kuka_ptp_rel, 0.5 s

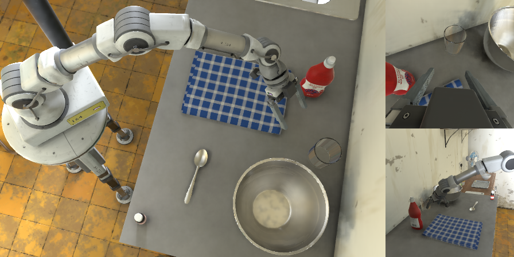R joints -71 57 -11 61 -34 42 74, 434 620 102, 62 17 -77, 25 -97 0, 80. Torso joints 339. Camera 596 167 1174, -25 16 -96, 52 85 0

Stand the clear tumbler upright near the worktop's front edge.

PTP_REL {A1 4.31, A2 4.86, A3 -5.21, A4 0.47, A5 -6.87, A6 -18.65, A7 -1.75}
